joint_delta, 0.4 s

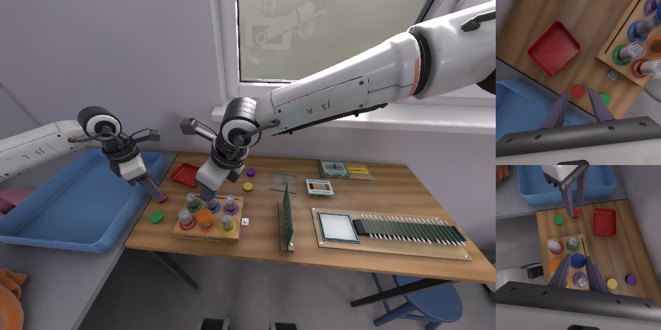R joints 118 4 -116 99 -73 40 19, 424 124 119, 16 39 -91, 93 -37 0, 36. L joints 73 62 -75 102 -96 87 -13, 466 318 47, 5 -7 -100, -78 -62 0, 50. Torso joints 276. Base. Camera 152 4 489, 72 3 -70, 5 -100 0

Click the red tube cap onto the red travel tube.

R494495494499490490508490 L500501500501500499500500 B500500500
